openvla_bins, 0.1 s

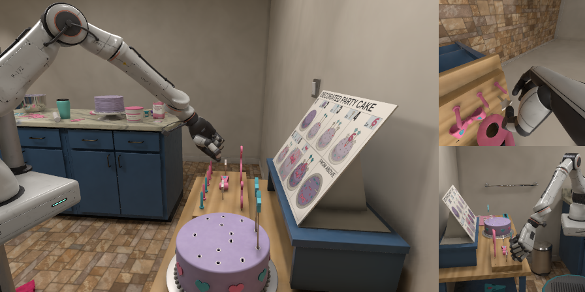R 8 56 1037, 71 67 -20, 2 27 96, 20, tips 24 37 155, 24 96 156, 9 62 105, -14 57 94, -30 55 84. Camera 1306, 2 -96 -28

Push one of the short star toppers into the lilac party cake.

130 130 126 128 128 128 38 128 128 128 128 128 128 128 128 128 128 128 128 128 128 128
